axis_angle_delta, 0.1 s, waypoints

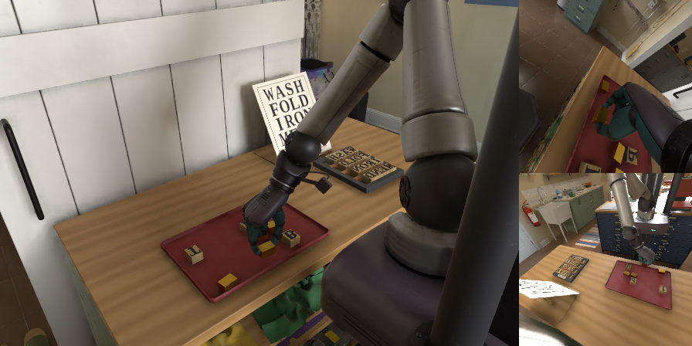R 382 82 62, 0 0 -100, 8 100 0, 18, tips 15 23 124, 15 68 125, 7 43 66, -9 40 58, -21 40 53. Base. Camera -162 501 636, 70 -52 -49, -62 -79 -3

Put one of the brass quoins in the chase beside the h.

position: 0.0 0.0 0.0; gripper: 0.4; thumb: 0.1 1.5 -0.3; index: 0.2 -1.4 -0.3; middle: 0.0 0.0 -0.2; ring: 0.0 0.0 -0.1; little: 0.0 0.1 -0.1
base: 0.0 0.0 0.0
